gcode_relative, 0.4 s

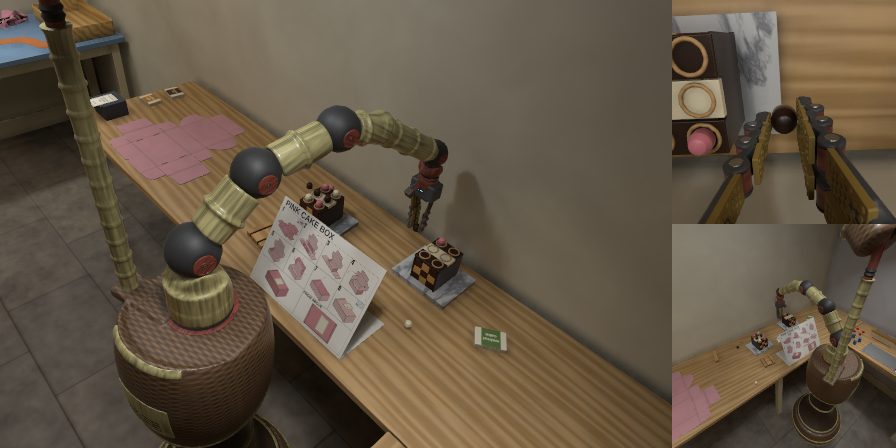R 748 -269 154, 0 0 -100, 24 97 0, 23. Base. Camera -502 -670 1222, 66 38 -65, 54 -84 7

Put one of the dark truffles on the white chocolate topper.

G91 G1 X-28.1 Y-67.3 Z10.4 A0.0 B0.0 C0.0 S20.6
